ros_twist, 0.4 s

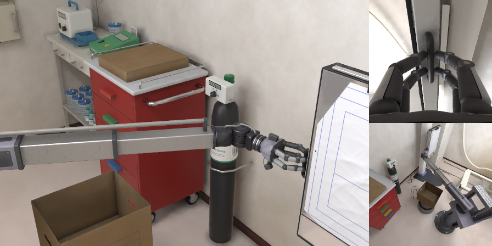R 232 -1250 981, -52 -85 -4, 85 -53 0, 12, tips 19 -13 147, 18 15 147, -18 15 147, -18 -14 147. Camera -990 -1056 1742, 87 14 -46, 16 -99 0

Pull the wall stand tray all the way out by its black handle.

twist: {linear: {x: 0.000, y: 0.000, z: 0.000}, angular: {x: 0.00, y: 0.00, z: 0.00}}
gripper: {position: 0.000}
thumb: {thumb_x: 0.000, thumb_y: 0.044, thumb_z: -0.025}
index: {index_x: 0.000, index_y: -0.056, index_z: -0.031}
middle: {middle_x: 0.000, middle_y: -0.057, middle_z: -0.031}
ring: {ring_x: 0.000, ring_y: 0.059, ring_z: -0.035}
